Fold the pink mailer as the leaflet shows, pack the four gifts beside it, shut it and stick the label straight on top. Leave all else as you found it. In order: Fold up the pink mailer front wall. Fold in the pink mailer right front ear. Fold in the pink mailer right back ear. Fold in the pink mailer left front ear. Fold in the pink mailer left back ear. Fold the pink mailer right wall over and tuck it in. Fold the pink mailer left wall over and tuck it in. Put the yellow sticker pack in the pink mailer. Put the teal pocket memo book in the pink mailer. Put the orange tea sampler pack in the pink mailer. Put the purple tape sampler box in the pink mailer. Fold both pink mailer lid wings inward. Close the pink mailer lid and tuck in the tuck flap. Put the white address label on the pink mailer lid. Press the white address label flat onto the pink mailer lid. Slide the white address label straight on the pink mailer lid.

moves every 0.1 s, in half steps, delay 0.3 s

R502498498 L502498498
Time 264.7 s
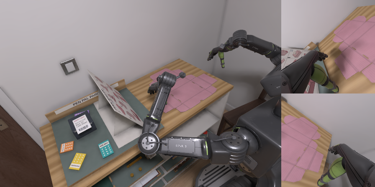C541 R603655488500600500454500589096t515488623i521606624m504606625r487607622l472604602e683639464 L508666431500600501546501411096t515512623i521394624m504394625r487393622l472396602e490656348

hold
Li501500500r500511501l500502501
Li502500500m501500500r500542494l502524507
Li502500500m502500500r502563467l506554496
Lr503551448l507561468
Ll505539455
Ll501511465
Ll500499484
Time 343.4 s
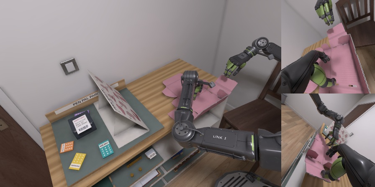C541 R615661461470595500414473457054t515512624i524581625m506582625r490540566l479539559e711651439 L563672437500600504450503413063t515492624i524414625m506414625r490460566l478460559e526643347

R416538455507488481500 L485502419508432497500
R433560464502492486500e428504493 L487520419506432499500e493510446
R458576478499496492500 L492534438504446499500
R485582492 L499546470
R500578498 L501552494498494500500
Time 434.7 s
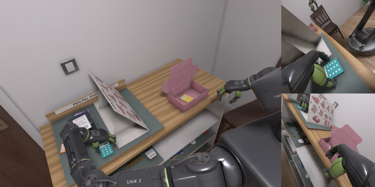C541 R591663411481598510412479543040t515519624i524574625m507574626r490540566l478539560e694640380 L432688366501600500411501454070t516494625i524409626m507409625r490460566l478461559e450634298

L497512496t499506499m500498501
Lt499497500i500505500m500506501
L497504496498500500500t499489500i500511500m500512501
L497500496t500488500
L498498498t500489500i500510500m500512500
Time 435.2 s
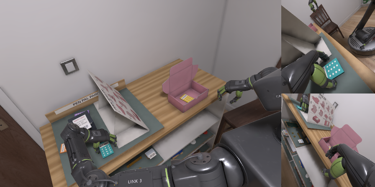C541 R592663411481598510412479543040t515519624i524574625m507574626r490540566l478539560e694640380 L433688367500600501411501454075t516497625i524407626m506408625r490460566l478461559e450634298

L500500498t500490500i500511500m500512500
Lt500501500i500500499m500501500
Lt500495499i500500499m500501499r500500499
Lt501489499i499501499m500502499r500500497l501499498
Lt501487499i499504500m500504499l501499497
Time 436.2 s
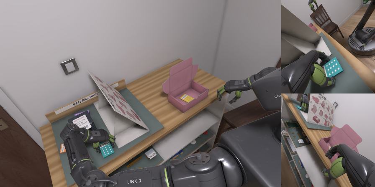C541 R591663411481598510412479543040t515519624i524574625m507574626r490540566l478539560e694640381 L432688366500600500411500454054t515487624i523418625m506418625r490460563l479460557e450634298

L502496498r500499497l500500498
L502494498
L502492500r500499497l500499498
L502490500
L502490500
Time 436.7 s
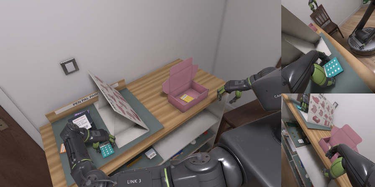C541 R591663411481598510412479543040t515519624i524574625m507574626r490540566l478539560e694640380 L432688366501600500411500454054t515487624i524419625m506419625r490460560l479460554e450634298

L502490500r500499499l500499499
L502486500
L502480498
L504468497r499498499
L510454498
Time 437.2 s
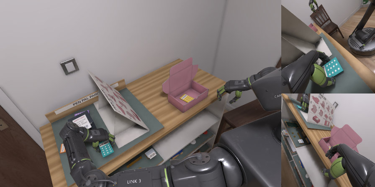C541 R591663411481598510412479543040t515519624i524574625m507574626r490540566l478539560e694640381 L432686366500600500411500454054t515488624i524419625m506419625r490459557l478459551e450634298

L529448493503498504500
L553450489505494507500
L580468483508492511500
L602486478510492515500
L618496479512490514500
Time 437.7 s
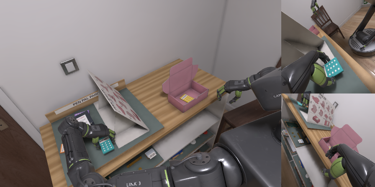C541 R591663411481598510412479543040t515519624i524574625m507574626r490540566l478539560e694640380 L436676366498600501412499453054t515488624i524419625m506419625r490457556l478458551e450630294

L629496485512490514500
L630492503513492516500
L625486524515494516500
L623480545514494514500
L619478558514496512500
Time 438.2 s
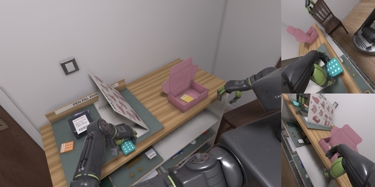C541 R592663411481598510412479543040t515519624i524574625m507574626r490540566l478539560e694640381 L465673361484598510417492445054t515488624i524419625m506419625r490457556l478458551e453616273

L609478572511496508500e478576613
L599480583506494501500
L588484595501492494500
L581490602498490488500
L578492607495490485500
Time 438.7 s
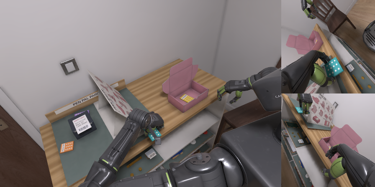C541 R592663411481598510412479543040t515519624i524574625m507574626r490540566l478539560e694640381 L497667376472594520420489441054t515488624i524419625m506419625r490457556l478458551e450627287

L578492607493490483500
L578494605494492485500e557512625
L578498605496494486500
L578504605494494487500
L578510605494496487500
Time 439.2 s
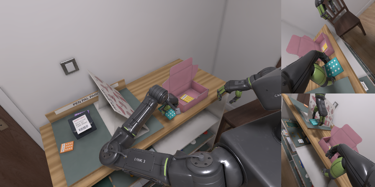C541 R592663411481598510412479543040t515519624i524574625m507574626r490540566l478539560e694640381 L517665402481597514425495434054t515488624i524419625m506419625r490457556l478458551e458641329

L577514603492498487500
L577514603492498487500
L575514599494496487500
L570514596494496489500
L552512573497498492500
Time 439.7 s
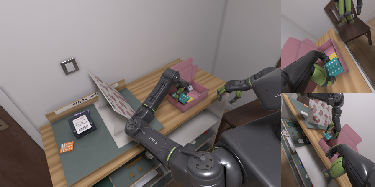C541 R592663411481598510412479543040t515519624i524574625m507574626r490540566l478539560e694640380 L541667433493600505427498431054t515488624i524419625m506419625r490457556l478458551e479642357

L523504533
L499500504502500498500
L491498497
hold
hold
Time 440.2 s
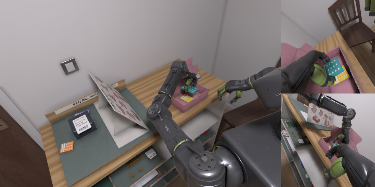C541 R592663411481598510412479543040t515519624i524574625m507574626r490540566l478539560e694640381 L556670451499600500429499430054t515488624i524419625m506419625r490457556l478458551e502639371

hold
hold
L497498494
hold
hold
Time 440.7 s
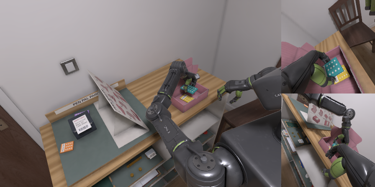C541 R592663411481598510412479543040t515519624i524574625m507574626r490540566l478539560e694640380 L555670451500600500429500430054t515488624i524419625m506419625r490457556l478458551e501639371

hold
L497532496
L497566496
L497574496
L497560496
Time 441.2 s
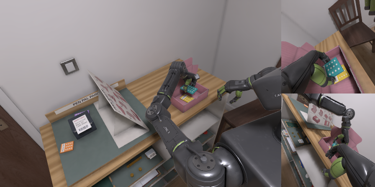C541 R592663411481598510412479543040t515519624i524574625m507574626r490540566l478539560e694640380 L555671451500600500429500430054t515488624i524419625m506419625r490457556l478458551e501639371

L499544496
L500528498
L500512498
hold
hold
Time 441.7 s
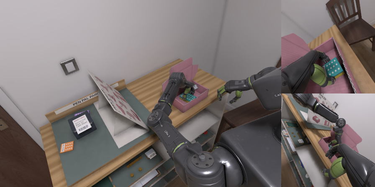C541 R592663411481598510412479543040t515519624i524574625m507574626r490540566l478539560e694640381 L555688451500600500429500430054t515488624i524419625m506419625r490457556l478458551e502648369

hold
hold
L497496496
hold
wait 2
L500494498t501494500i500503500m500503500
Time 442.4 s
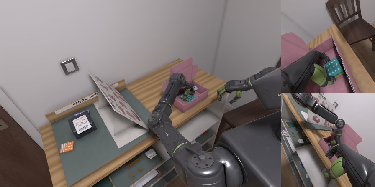C541 R592663411481598510412479543040t515519624i524574625m507574626r490540566l478539560e694640380 L555689451500600500429500430054t515488624i524419625m506419625r490457556l478458551e502649368

L500492498t499500500i500501500m500501500e496488503
Lt500502500i500498500m500498500e498492502
Lt500504500i500496500m500496500
Lt500508500i500491500m500491500r500501502l500501501
Li500493500m500493500r501504504l500500503
Lt500504500r500501505l500501504
Lr500501503l501503504
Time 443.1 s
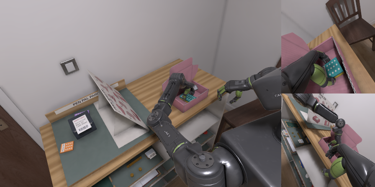C541 R592663411481598510412479543040t515519624i524574625m507574626r490540566l478539560e694640381 L555688451500600500429500430058t515490624i524417625m506417625r490457556l478458551e502648369

Lr500499505l501502505
hold
L497490496t500504500i500496500m500495500
L497456496r500500502l500500502
L497418496
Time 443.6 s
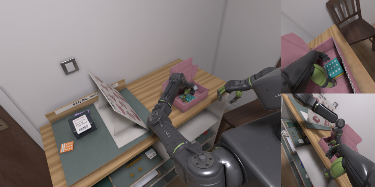C541 R592663411481598510412479543040t515519624i524574625m507574626r490540566l478539560e694640381 L555688451500600500429500430072t515497624i524410626m507410625r490459561l478461556e502648369

L495398485500498500500m500499500r500501501
L491394471r500501501
L485390456500496502500l501500500
L481388442500494502500e456454489
L479386434500494502500e455448487
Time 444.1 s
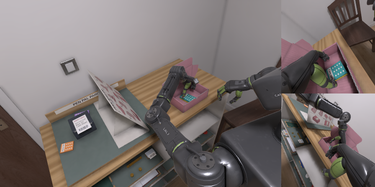C541 R592663411481598510412479543040t515519624i524574625m507574626r490540566l478539560e694640381 L554674450500600500429500429080t515500624i524406626m507406625r490459565l478461560e499642370

L479386432500494502500e461448486
L479384432500496502500e470444489
L477386433498496502500e474440488
L469394434498492502500
L457408434500490500500
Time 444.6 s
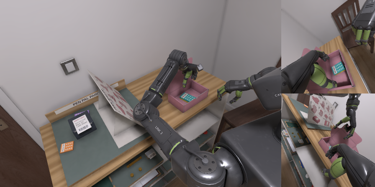C541 R592663411481598510412479543040t515519624i524574625m507574626r490540566l478539560e694640380 L549644435498600502433500426080t515501624i524406626m507406625r490460566l479461560e488629367

L435432434502486498500
L409458438501482496500
L391478439499478494500
L383488440499476494500
L381490440501476496500
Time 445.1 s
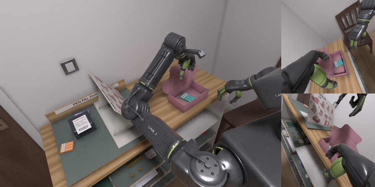C541 R592663411481598510412479543040t515519624i524574625m507574626r490540566l478539560e694640380 L539618417497600502439500421080t515501624i524406626m507406625r490460566l479461560e478617360

L381490440501474496500
L383490440501474494500
L381492440501476494500
L380494444501478496500e465504406
L379498451500480498500e474502413
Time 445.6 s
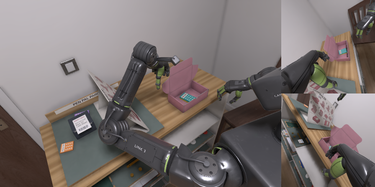C541 R592663411481598510412479543040t515519624i524574625m507574626r490540566l478539560e694640380 L507614402502600504459504409080t515501624i524406626m507406625r490460566l479461560e459620338

L378502459498482500500e482500424
L377504463498486502500
L375506465498486502500
L377506465498484502500
L377504463500484502500
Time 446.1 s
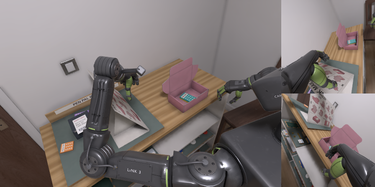C541 R592663411481598510412479543040t515519624i524574625m507574626r490540566l478539560e694640380 L474614388505600505479506402080t515501624i524406626m507406625r490460566l479461560e450622313

L377504463500486502500
L377506465498486502500
L379506467498484502500
L383514466498482502500
L387526466496480503500
